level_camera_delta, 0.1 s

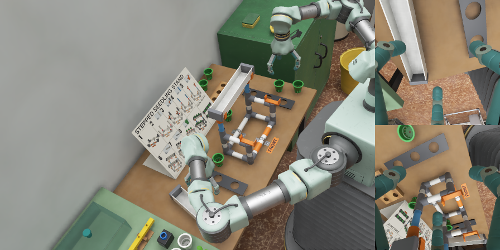R 198 1064 1174, 1 100 0, 5 -1 -100, 97, tips 0 -56 147, 49 28 147, -49 28 147. L -165 1173 706, 1 100 0, 37 0 93, 98, tips 0 57 147, 49 -28 146, -49 -28 147. Base. Camera 1329, -15 75 64, 98 20 0

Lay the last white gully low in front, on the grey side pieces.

R474560520500523501501t500500500i500500500m499500500 L472527470500523501501t500500500i500500501m500500500 B500500500
